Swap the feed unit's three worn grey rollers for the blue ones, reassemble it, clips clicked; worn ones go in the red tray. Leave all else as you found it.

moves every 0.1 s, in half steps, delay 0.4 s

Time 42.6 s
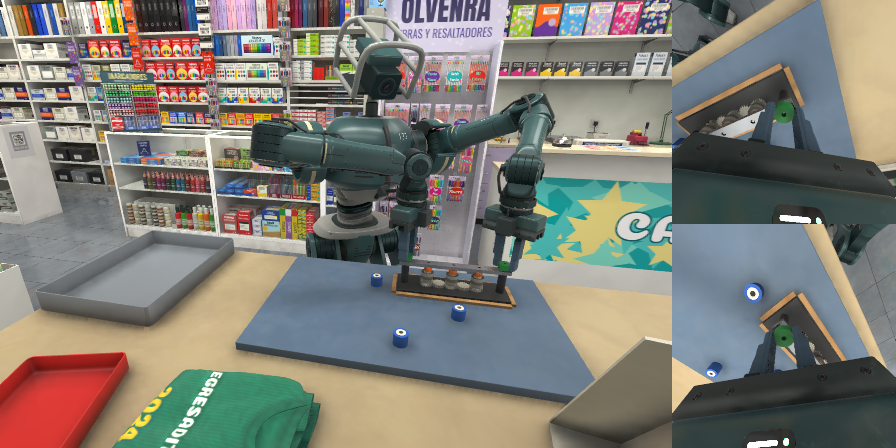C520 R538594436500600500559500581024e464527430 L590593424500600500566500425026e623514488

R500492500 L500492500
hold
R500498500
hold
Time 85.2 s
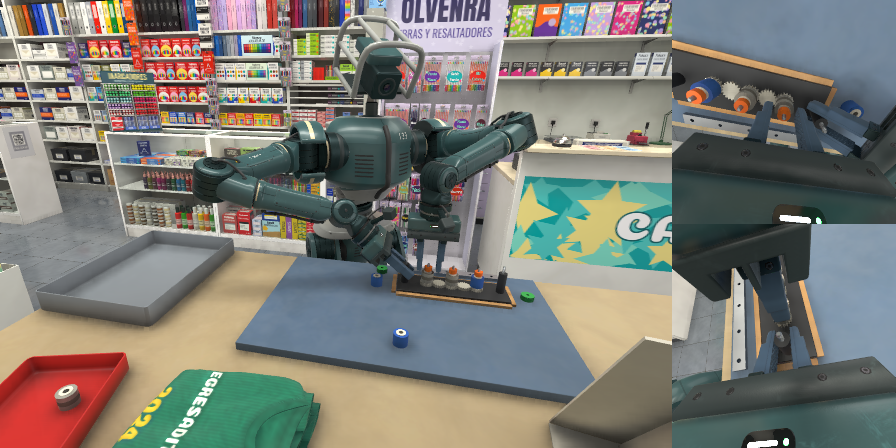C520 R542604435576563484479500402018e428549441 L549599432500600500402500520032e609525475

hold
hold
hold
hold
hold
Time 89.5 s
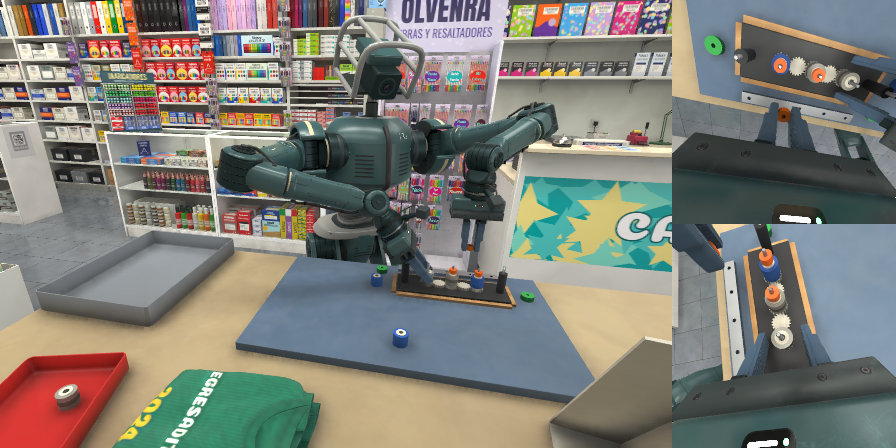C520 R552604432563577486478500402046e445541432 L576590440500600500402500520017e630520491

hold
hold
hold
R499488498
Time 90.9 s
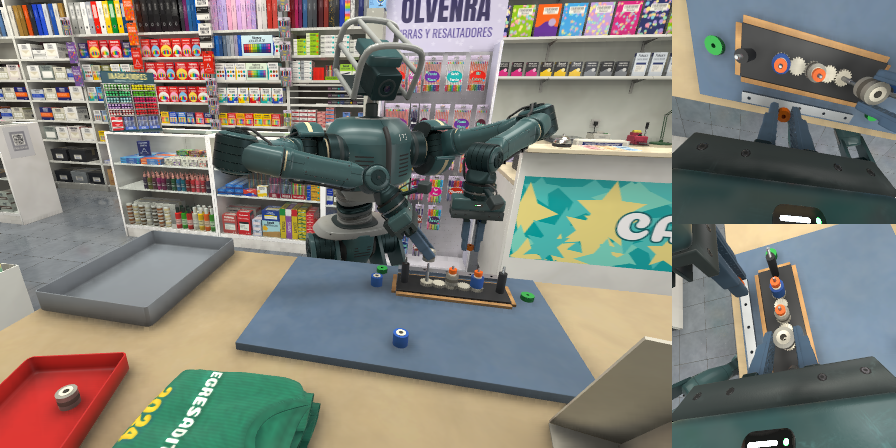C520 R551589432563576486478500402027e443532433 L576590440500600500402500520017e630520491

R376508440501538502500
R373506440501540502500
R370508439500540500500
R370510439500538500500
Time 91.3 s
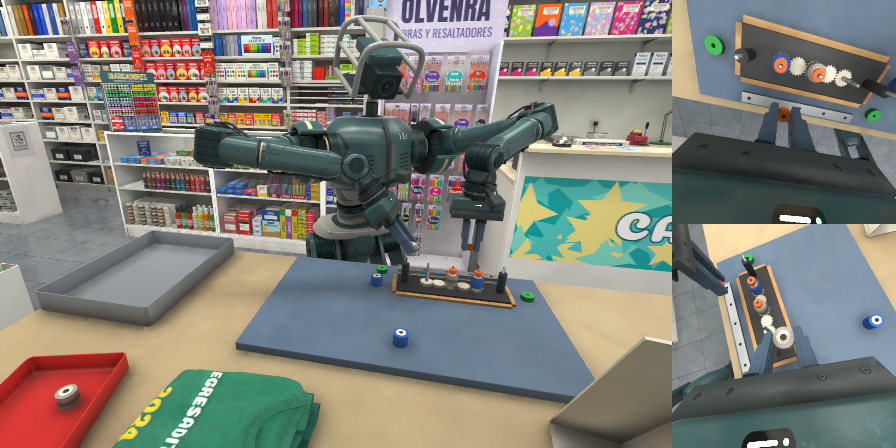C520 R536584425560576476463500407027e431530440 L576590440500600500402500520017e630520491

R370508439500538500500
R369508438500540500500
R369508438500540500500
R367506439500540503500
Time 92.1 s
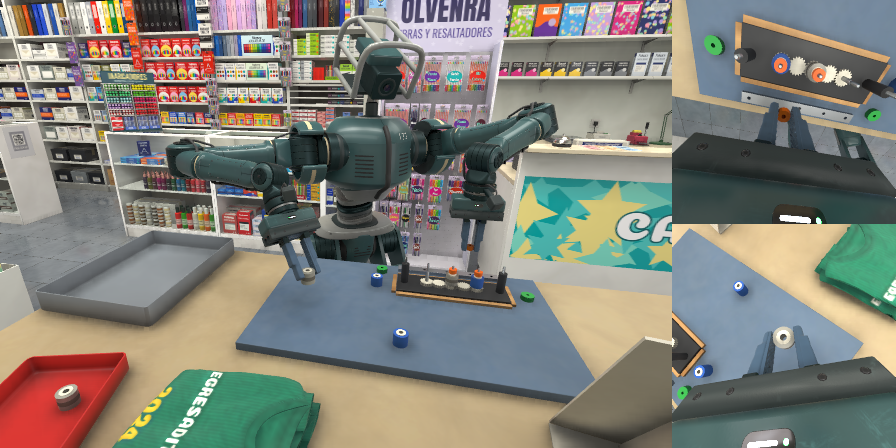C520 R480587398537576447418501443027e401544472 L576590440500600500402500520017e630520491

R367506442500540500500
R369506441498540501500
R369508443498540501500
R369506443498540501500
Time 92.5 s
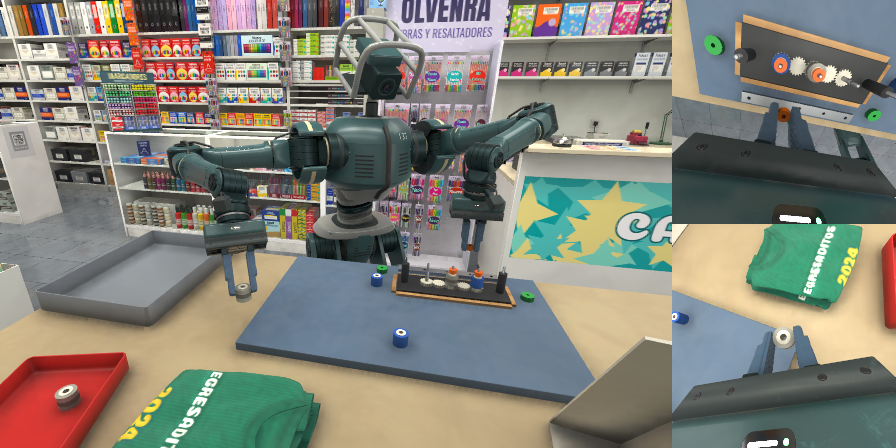C520 R451589385520577439405500469027e397546480 L576590440500600500402500520017e630520491

R369506443500538500500
R370506442500538500500
R374506444498538501500
R389504452500534503500
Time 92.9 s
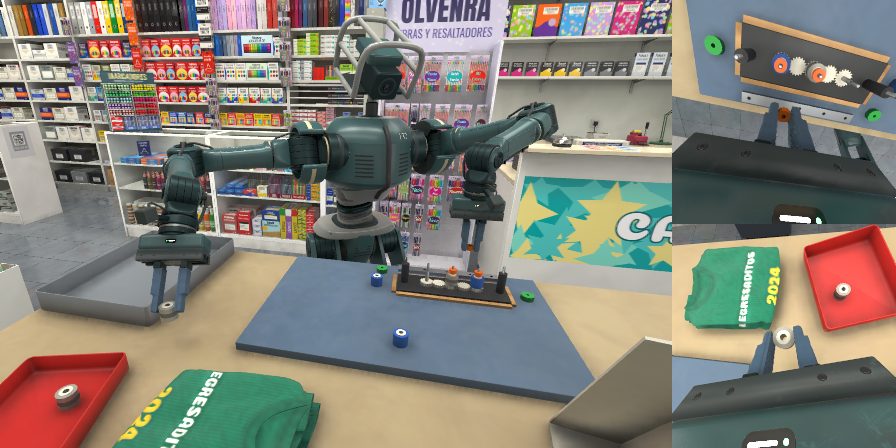C520 R421591373501577436400500499027e397546480 L576590440500600500402500520017e630520491

R411504463500526503500
R440502472498518501500e526488460
R462500480498512501500e520488470
R483498489500506500500
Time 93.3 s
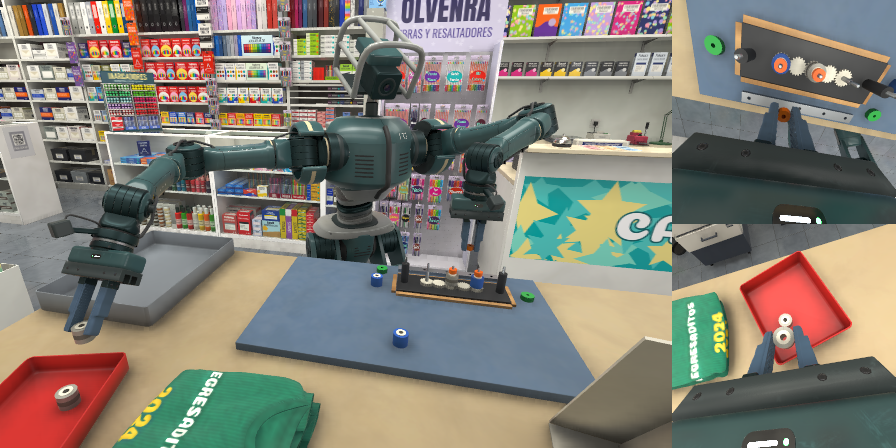C520 R393592361483577438404500527027e401544471 L576590440500600500402500520017e630520491

R496500495500502500500
hold
hold
hold
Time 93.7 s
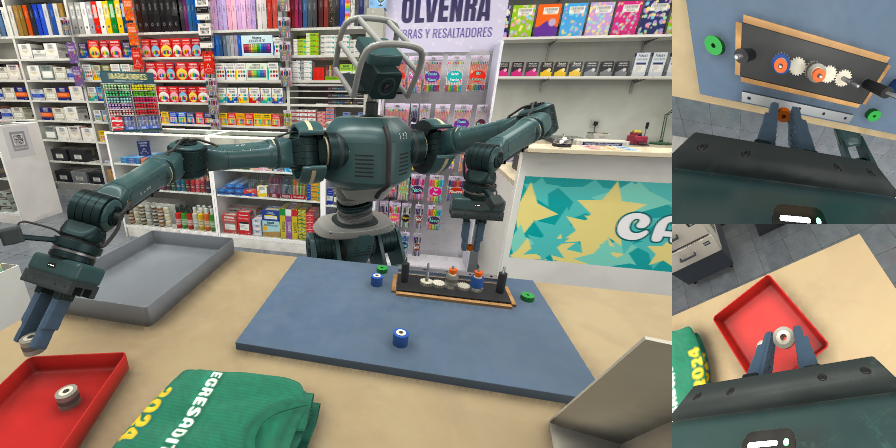C520 R381593356475577441408500539027e406542463 L576590440500600500402500520017e630520491

hold
R502516499
R502534499
R500554500
R500566500
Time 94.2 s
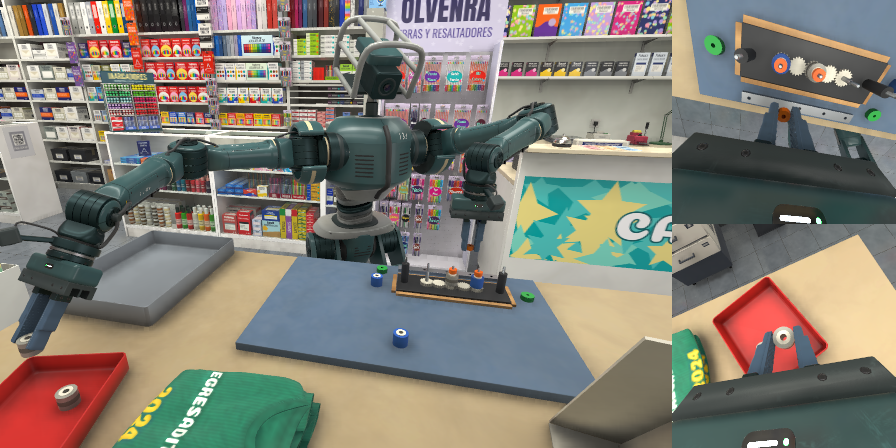C520 R381593356475577441408500539027e406541462 L576590440500600500402500520017e630520491

R500564500
R500554500
R500538500
R500526500
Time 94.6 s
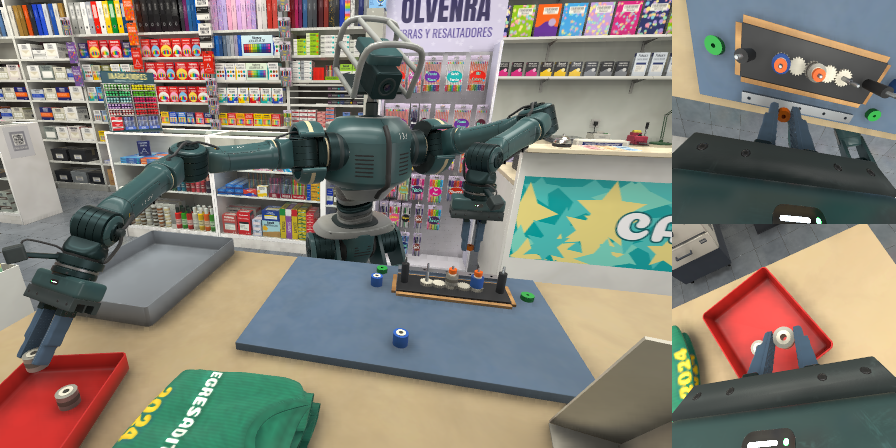C520 R381601355475577441408500539027e407543461 L576590440500600500402500520017e630520491

R500512500
hold
hold
R501502502500500500510
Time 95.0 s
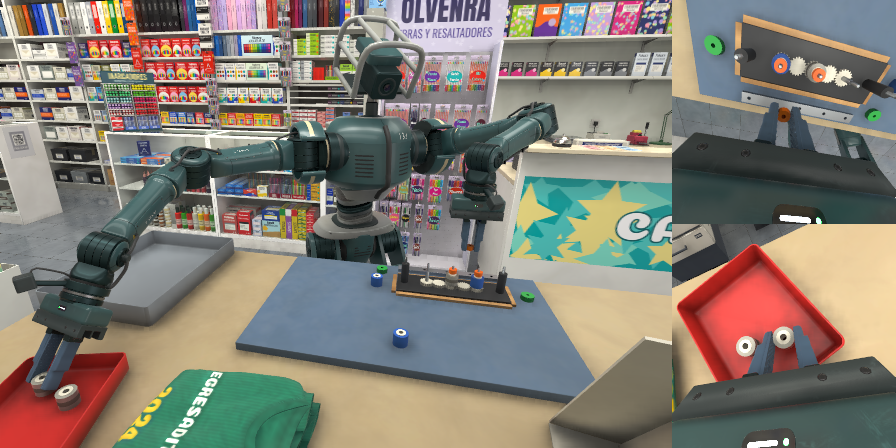C520 R381612355475577441408500539027e409546458 L576590440500600500402500520017e630520491

R501502502500500500509
R500500500
hold
R500496500
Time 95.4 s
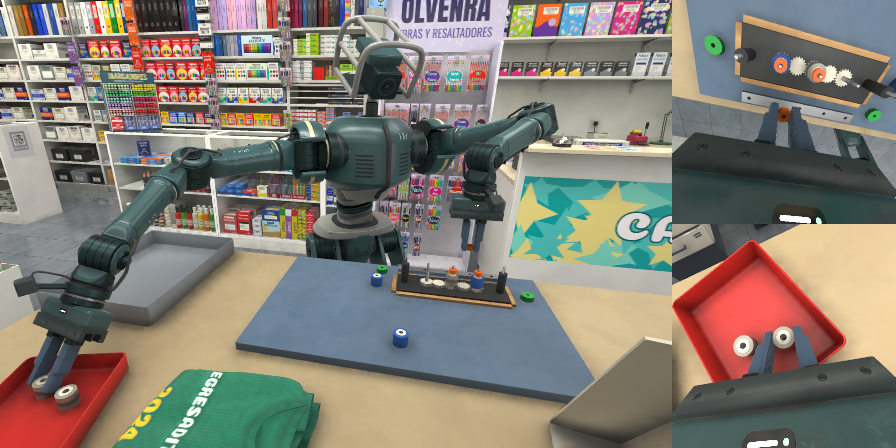C520 R381613355475577441408500539027e409546458 L576590440500600500402500520017e630520491

R500488500
R500474500
R500460500
R503442500
R508418501500498500500
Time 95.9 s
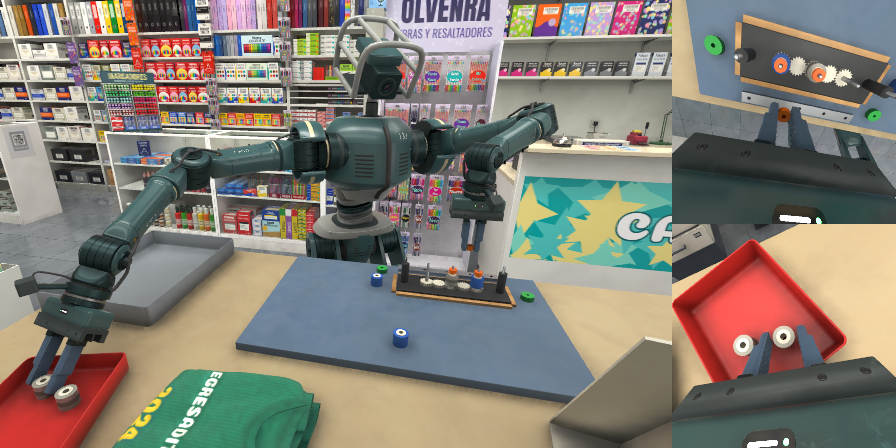C520 R381613355475577441408500539036e409546458 L576590440500600500402500520017e630520491

R529414504500492500500
R556432510500486500500
R587458513500480500500
R615482515500472500500
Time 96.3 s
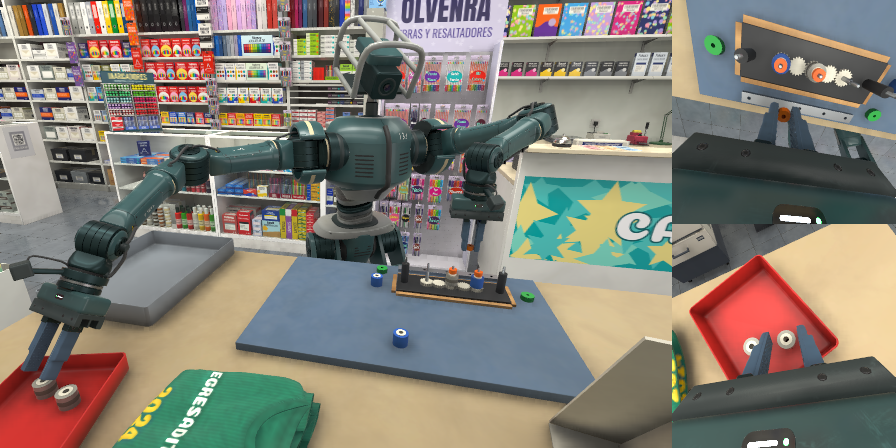C520 R381604355475577441408500539036e407544460 L576590440500600500402500520017e630520491

R632494520500468500500
R637500523502466499500
R640500523502466499500
R640500523502466499500
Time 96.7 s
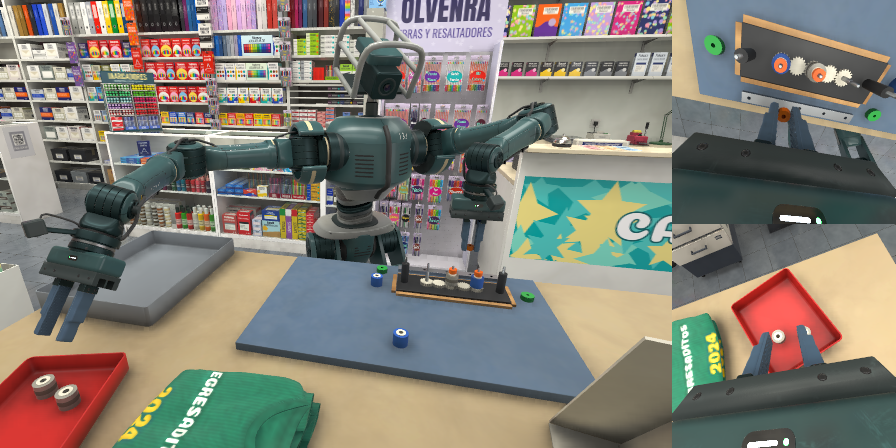C520 R393589357481576439405500530036e403542466 L576590440500600500402500520017e630520491

R640500523500466500500e507490486 Le500502500
R640500523500466500500
R639496522500466497500
R638502524502466499500
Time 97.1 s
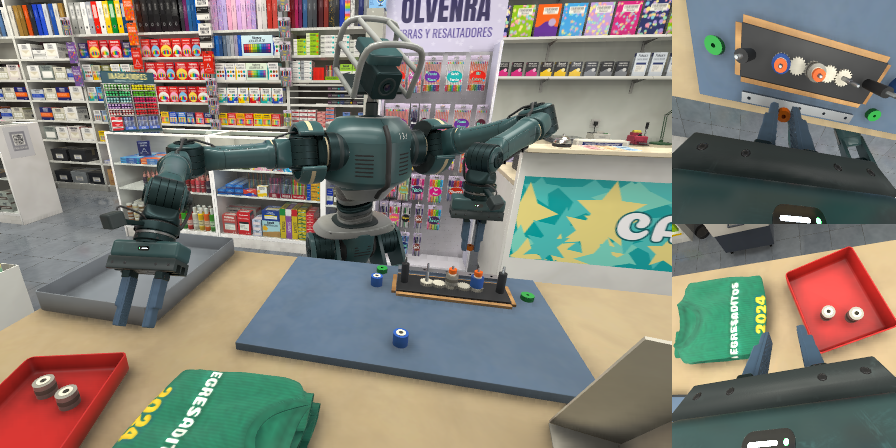C520 R418588361494577436400500509036e402543469 L576590440500600500402500520017e630520491

R638500524500466500500
R638498524500466500500e534478456
R637496526502466499500
R637496526500466500500
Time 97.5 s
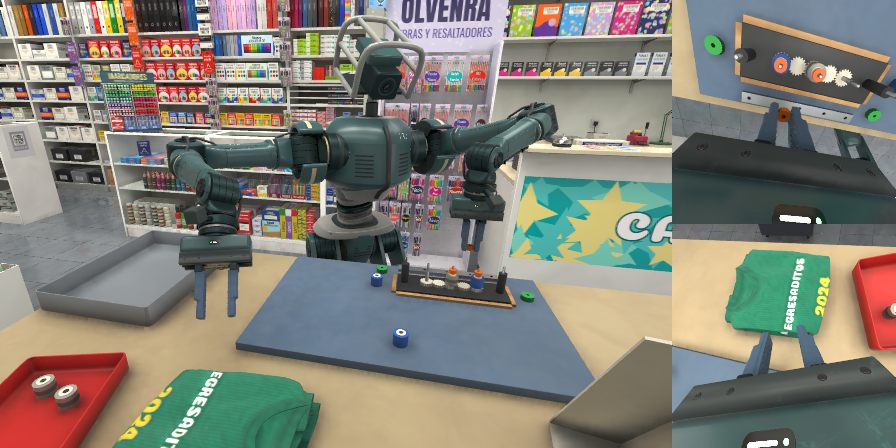C520 R452588367512576437402500481036e404541465 L576590440500600500402500520017e630520491

R637498526500466500500
R634498526500466500500
R628500525502468499500e564482449
R619504523502472499500e563484454
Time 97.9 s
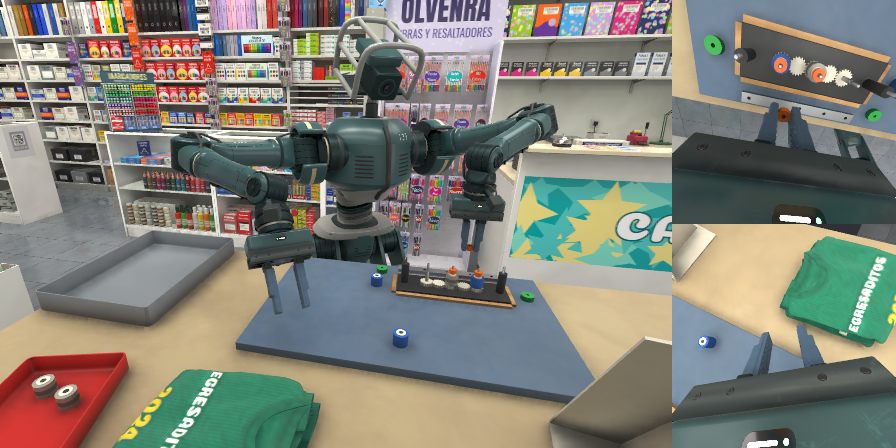C520 R482587372527577442410500457036e412537455 L576590440500600500402500520017e630520491

R595520519500476500500e557496462
R564542514499484498500e541512474
R535550507499492498500
R513542502
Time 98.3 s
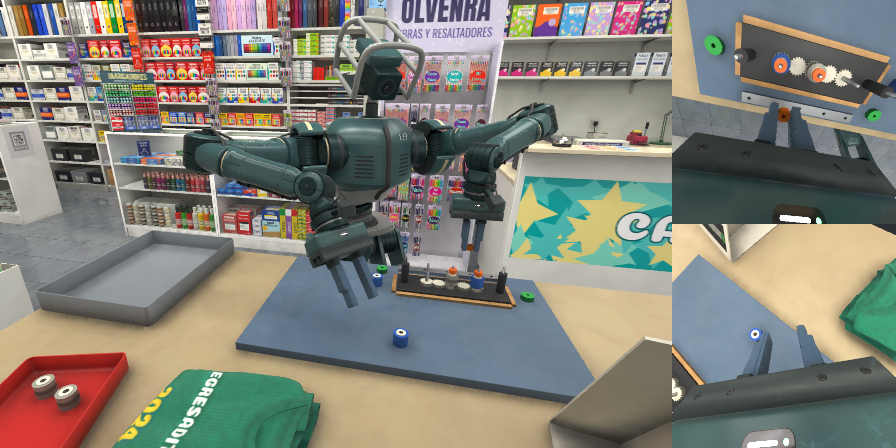C520 R512587378541577451423500436036e425534443 L576590440500600500402500520017e630520491

R502526499500498500500
hold
R500502500
hold
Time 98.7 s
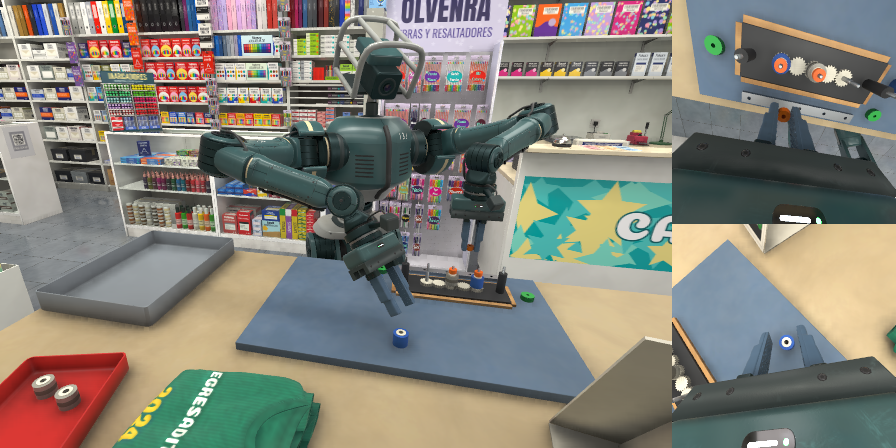C520 R527594381547577456432500427036e435535437 L576590440500600500402500520017e630520491

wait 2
R500514503500500500508
R500528503
R501540502
R501544502
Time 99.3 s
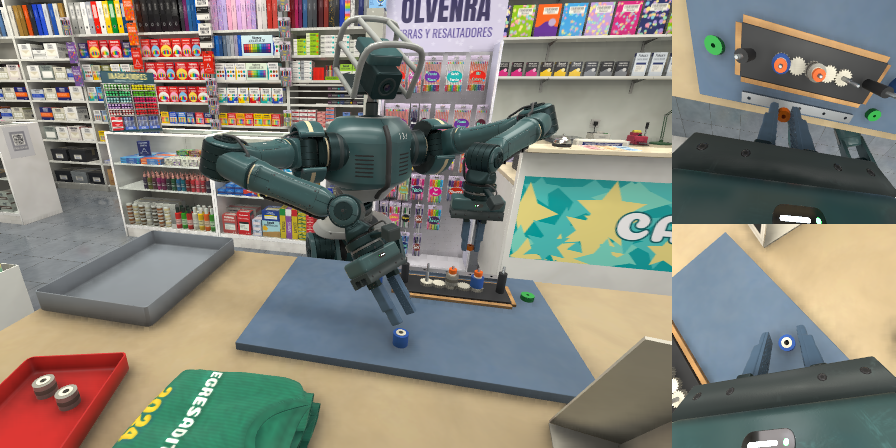C520 R527598381547577457433500426036e435536436 L576590440500600500402500520017e630520491

R500538500
R499526498
R500512500
R500504500
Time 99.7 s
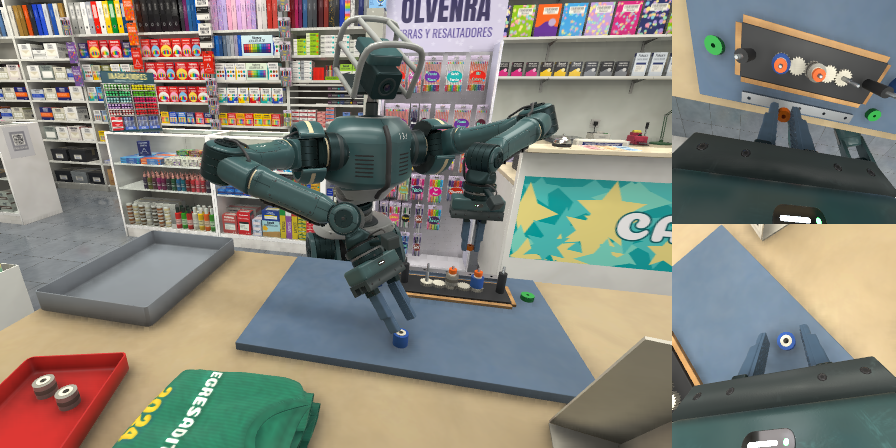C520 R528603382547577457433500426044e436539436 L576590440500600500402500520017e630520491

hold
hold
R500500500500500500460
R500498500500500500460
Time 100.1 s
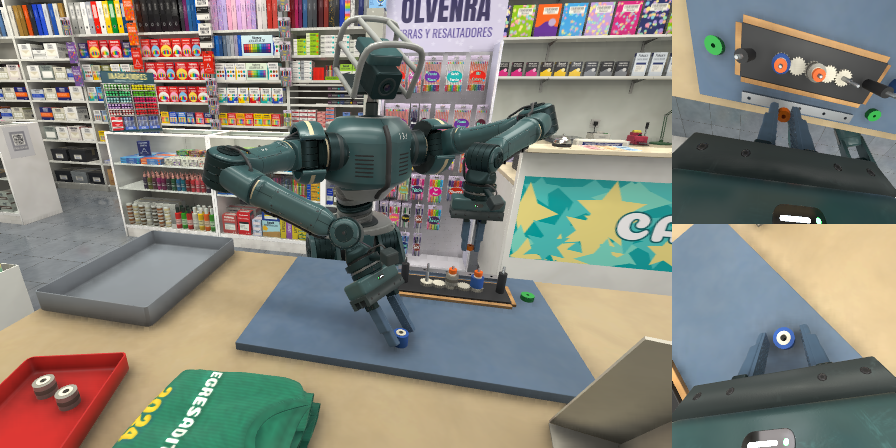C520 R528609382547577457433500426044e437542435 L576590440500600500402500520017e630520491

R500498500500500500461
R500500500
hold
hold
hold
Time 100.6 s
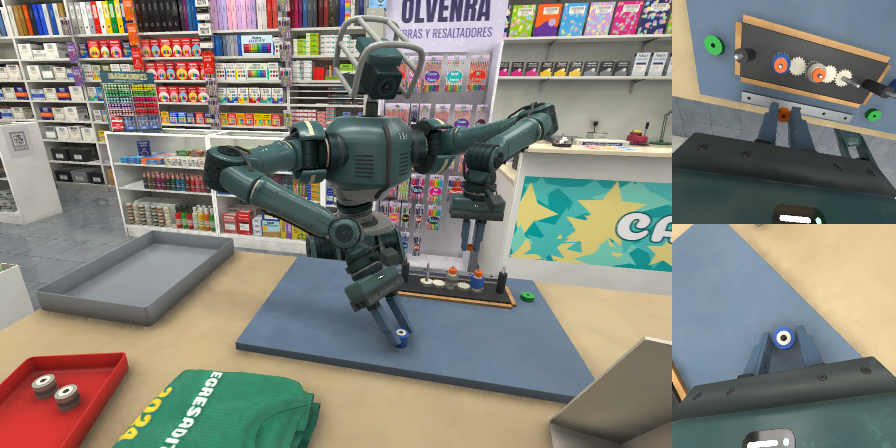C520 R528609382547577457433500426035e437542435 L576590440500600500402500520017e630520491

hold
R500480500e497482503
R500458500
R503426503
R505408512500498500500 L500498500
R517410535500490500500
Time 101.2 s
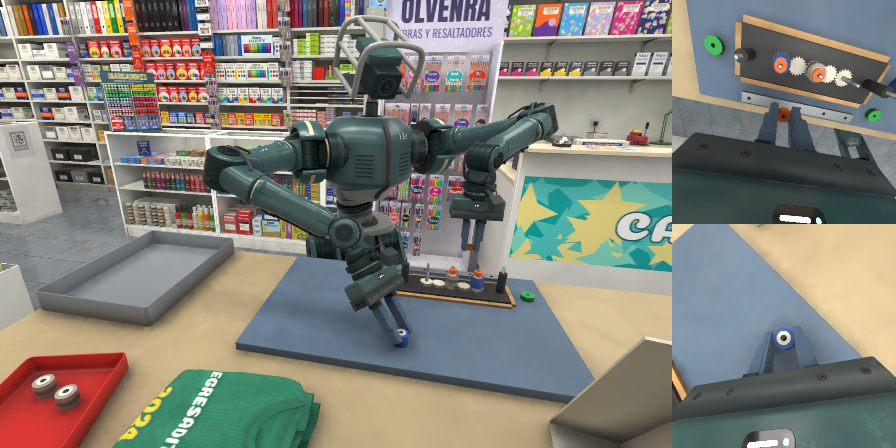C520 R528609382547577457433500426027e437542435 L576590440500600500402500520017e630520491

R530428561500482500500
R543458584500474500500e501474504
R552482602500468500500
R557496611500466500500
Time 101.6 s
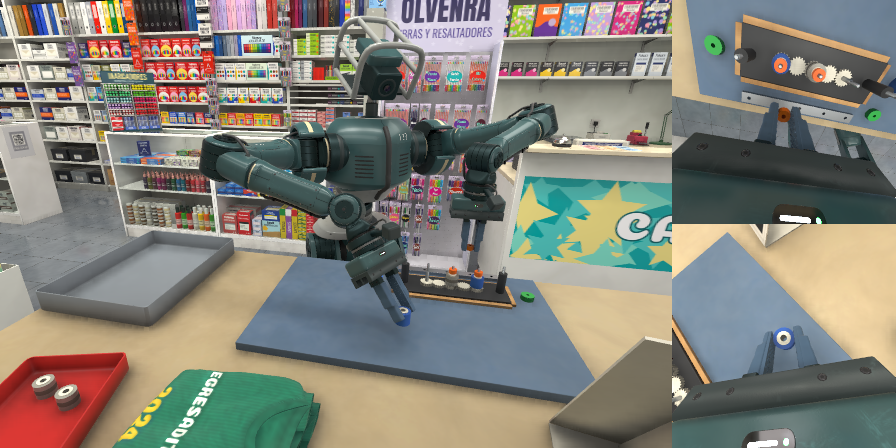C520 R528595383548576457433500426027e435535437 L576590440500600500402500520017e630520491

R556500613501466502500
R554500611503466500500
R551502604502468499500e534490487
R541512583500474500500
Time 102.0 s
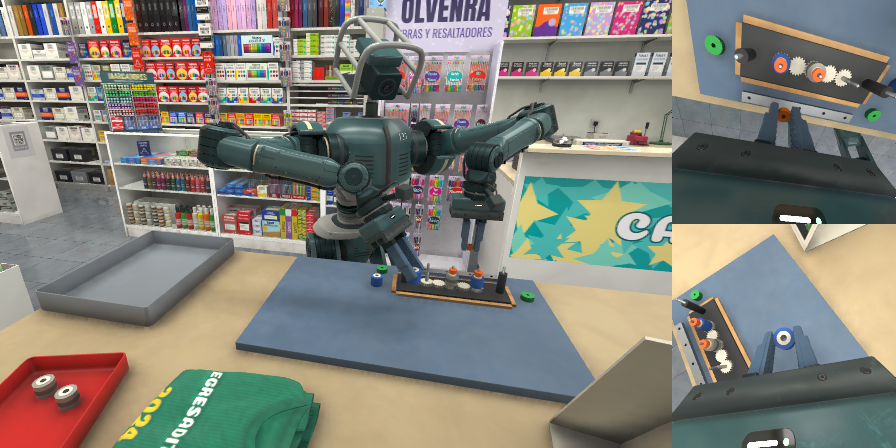C520 R537584400555576466447500415027e434530438 L576590440500600500402500520017e630520491

R529522559500482500500
R516528534
R505528512502496499500
R501518502
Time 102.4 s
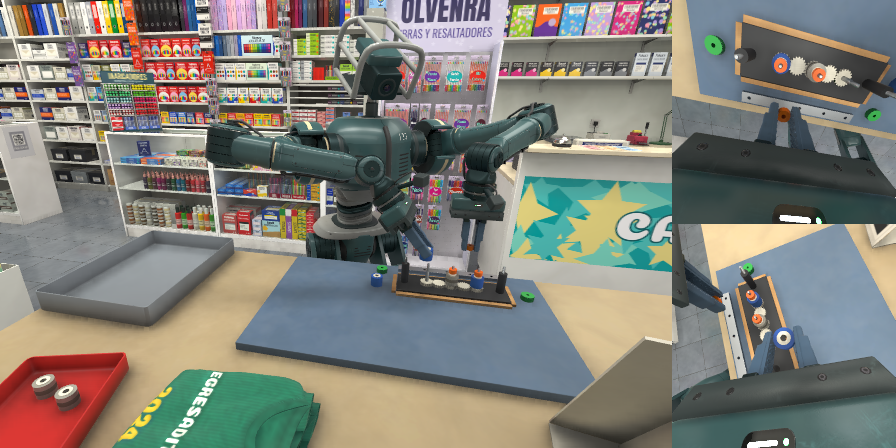C520 R547584421561577479467500406027e440529435 L576590440500600500402500520017e630520491

R499506498500500500500
hold
R500500500
hold
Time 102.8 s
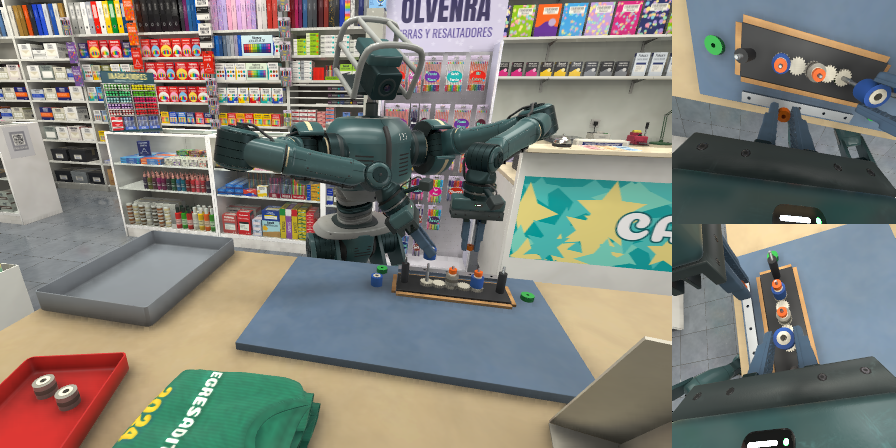C520 R552590433563577486478500402027e444531433 L576590440500600500402500520017e630520491

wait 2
R498510501
R498522501
R500528500
R500530500
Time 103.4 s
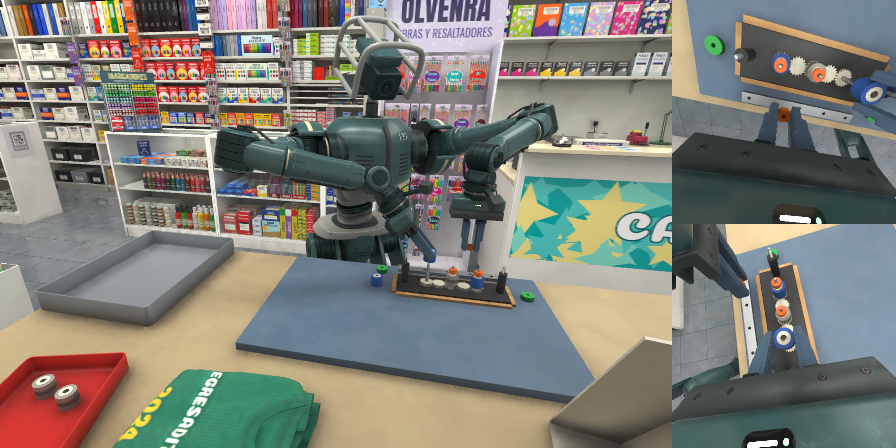C520 R552590432563577486478500402027e445531433 L576590440500600500402500520017e630520491

R500528500
R500522500e503508497
R500512500e502500499
hold
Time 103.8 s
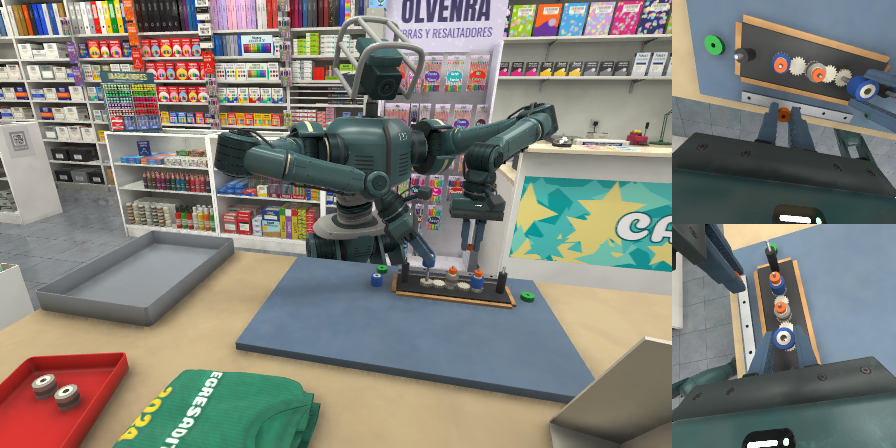C520 R552594432563577486478500402027e445534433 L576590440500600500402500520017e630520491

hold
hold
R500510500
R500522500
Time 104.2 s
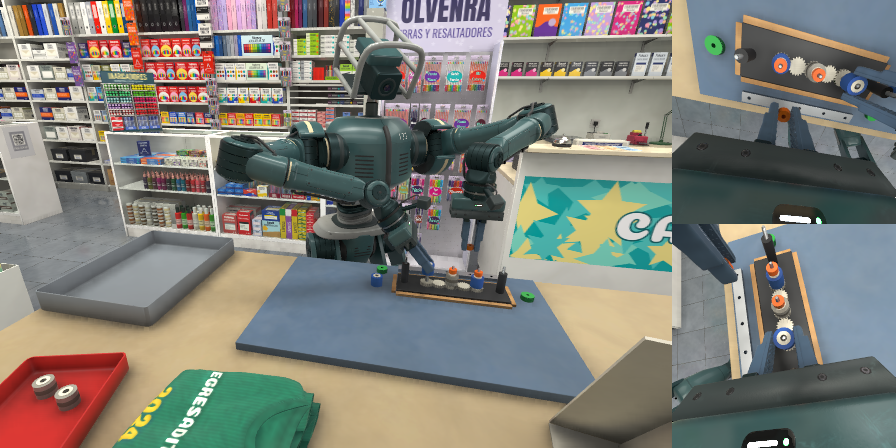C520 R552599433563577486478500402027e445536432 L576590440500600500402500520017e630520491

R500526500
R502522499
R500514500
R500504500
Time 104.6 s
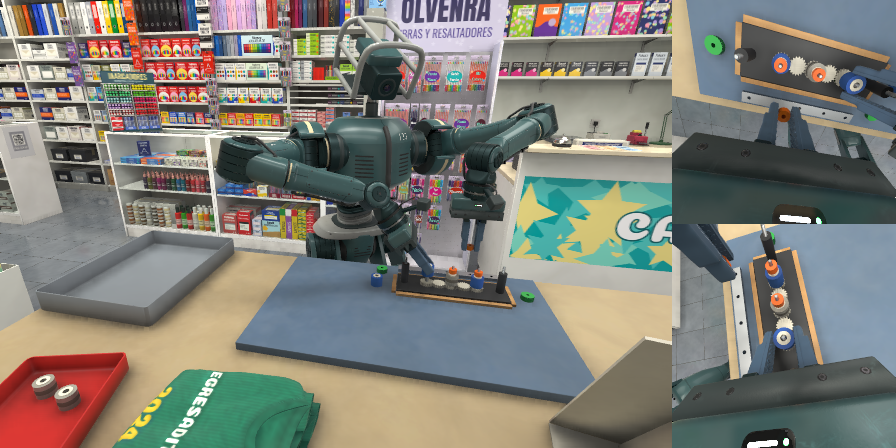C520 R552600433563577486478500402027e446536432 L576590440500600500402500520017e630520491

hold
hold
R500504500500500500515
hold
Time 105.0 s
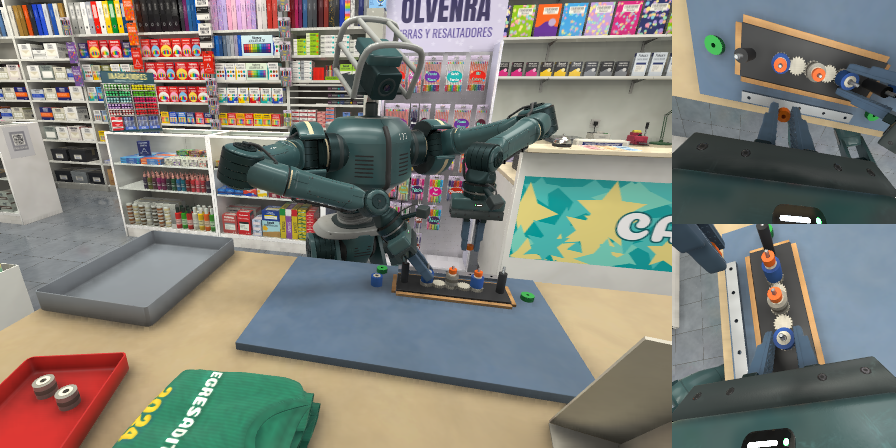C520 R552604432563576486478500402027e446539432 L576590440500600500402500520017e630520491

hold
hold
R500490500
R500472500
R491460502499500498500 L490500498
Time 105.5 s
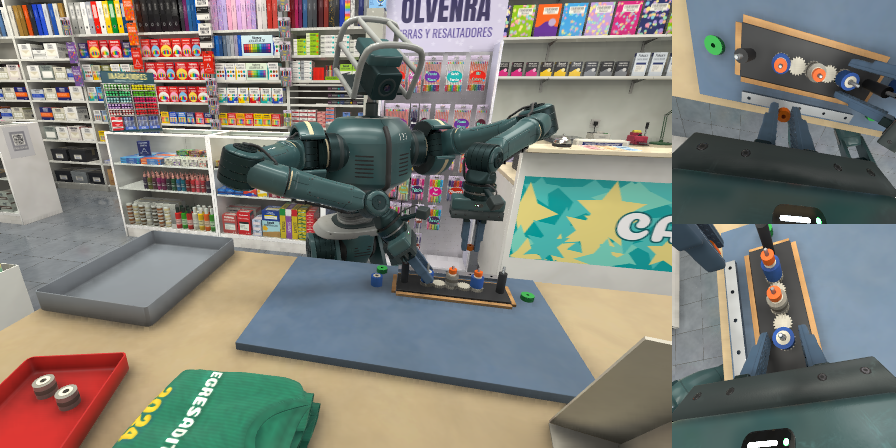C520 R552605432563576486478500402042e446540432 L576590440500600500402500520017e630520491

R478456505498500494500e463478515 L472502492
R464468507497500487500e440494525 L443502482
R450490509496498480500e422520537 L417502473
R454516507496498480500 L407504471
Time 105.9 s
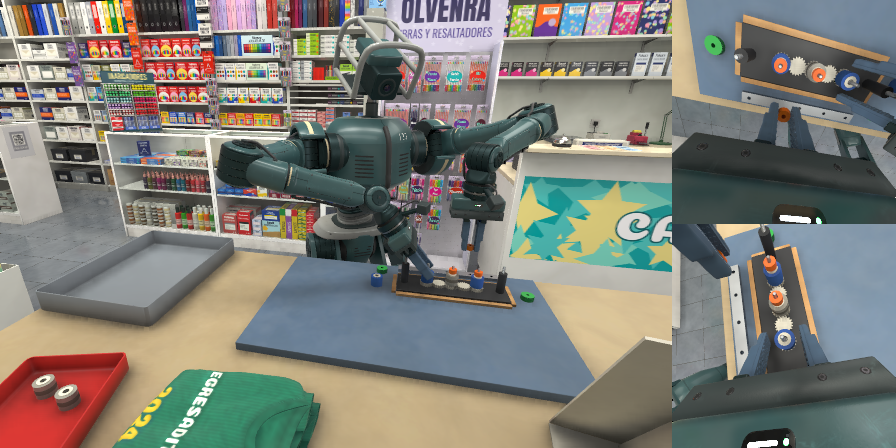C520 R552600432563576486478500402042e446538432 L576590440500600500402500520017e630520491

R475534505496500483500 L413504474
R494540502497500487500 L436506480
R500536500498500491500 L464512488
R500524500500500494500 L485512494
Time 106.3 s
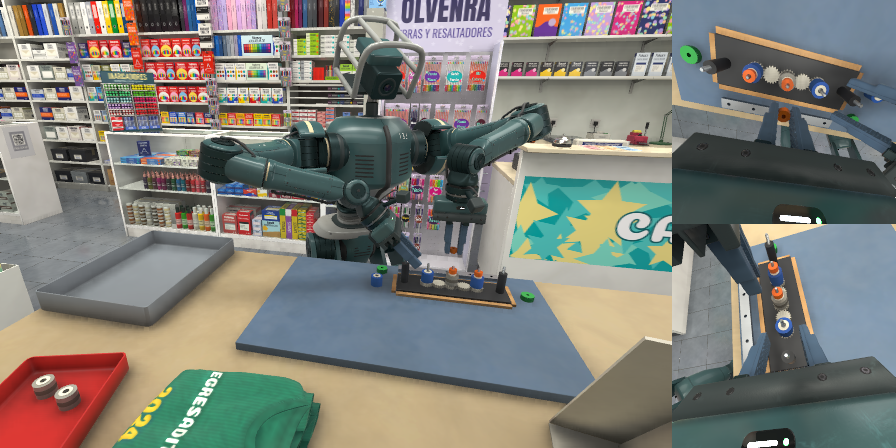C520 R543596434571568484479500402042e434538437 L562590435500600500402500520017e621520484

L496506498
R502502499500500500500
hold
R500500500
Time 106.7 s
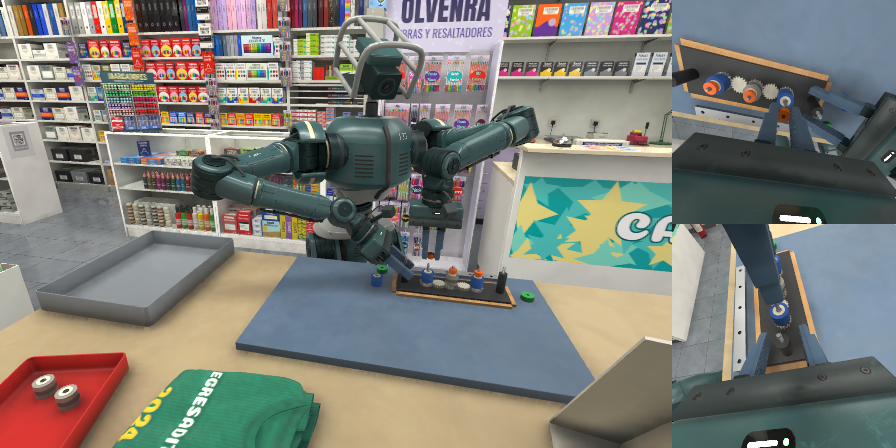C520 R542603434577562483479499402042e427547441 L550592432500600500402500520017e609522476

R500500500500500500460
R500500500500500500460
R500500500500500500460
hold
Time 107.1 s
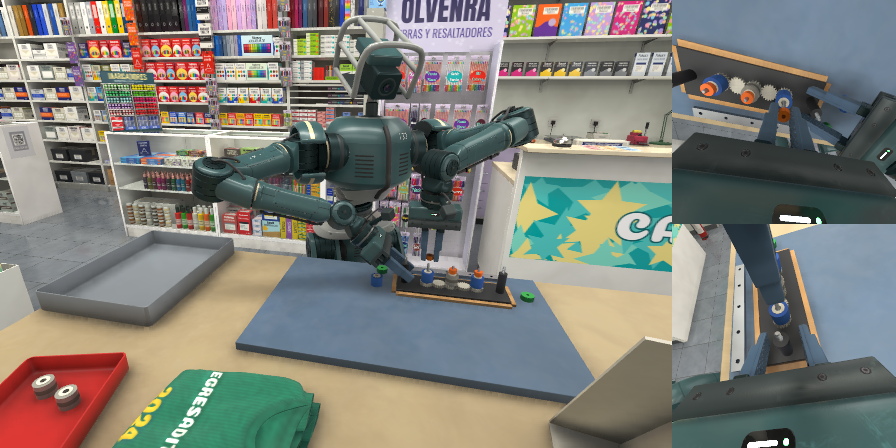C520 R542604434577561483479500402042e427549441 L549593432500600500402500520017e609522476

hold
hold
R499502498500500503500
R499506498501500507500
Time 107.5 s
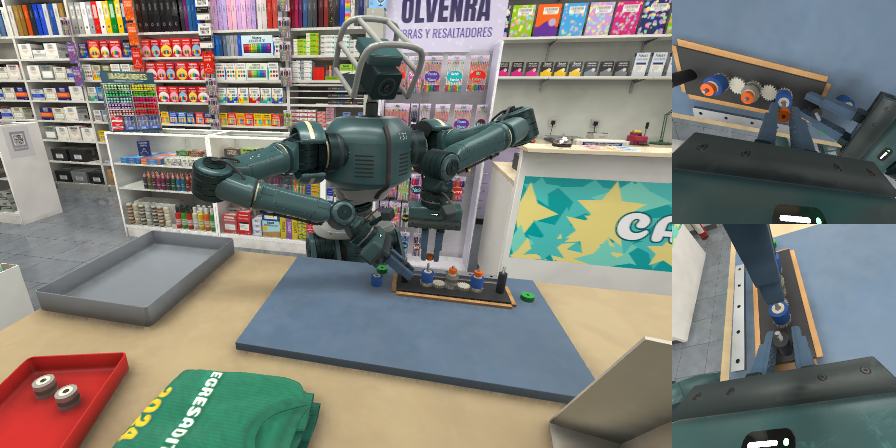C520 R542604435577561484479500402018e427549441 L549592432500600500402500520017e609522476

R499508498501500507500
hold
hold
L499510498
L499518498
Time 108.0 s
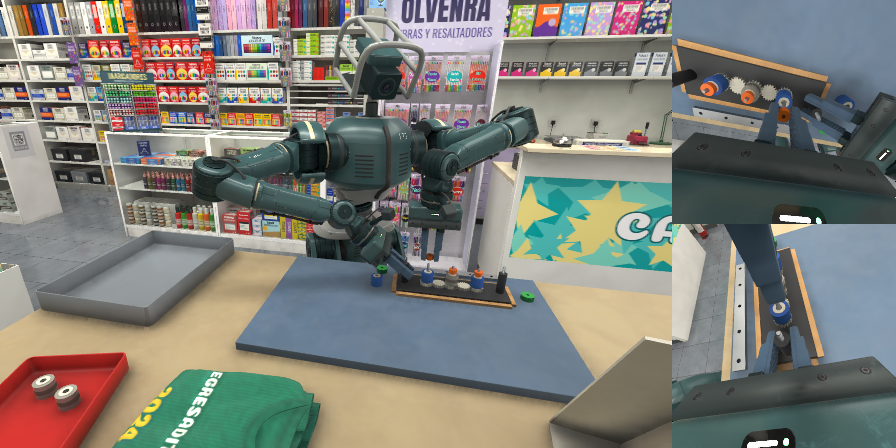C520 R542604435577562484479500402018e427548441 L549592432500600500402500520017e609522476

L500520500
L500518500
L502512499
hold
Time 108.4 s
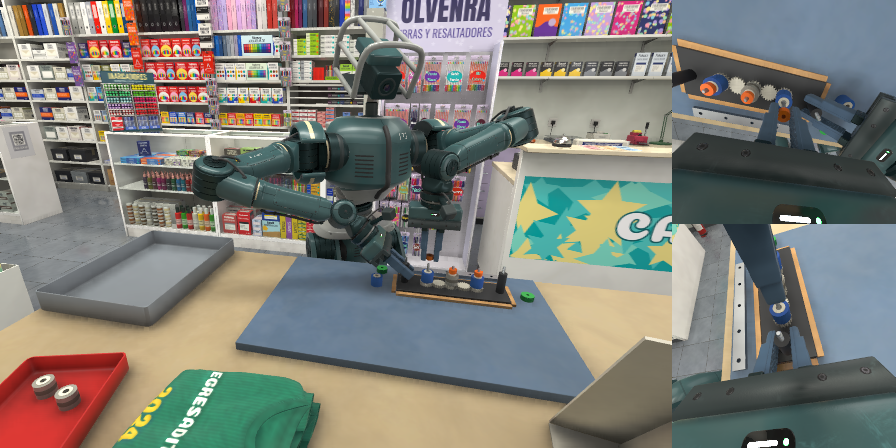C520 R542604435576563484479500402018e428548441 L549593432500600500402500520017e609522476

hold
L500510500
L500522500
L500528500
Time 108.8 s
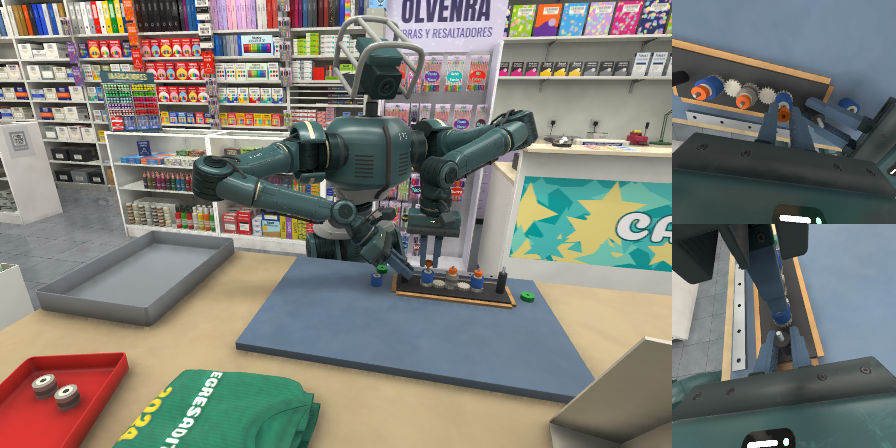C520 R542604435576563484479500402018e428548441 L549597432500600500402500520017e609524475

L500524500
L502520499
L502518499500500500500
L502510499
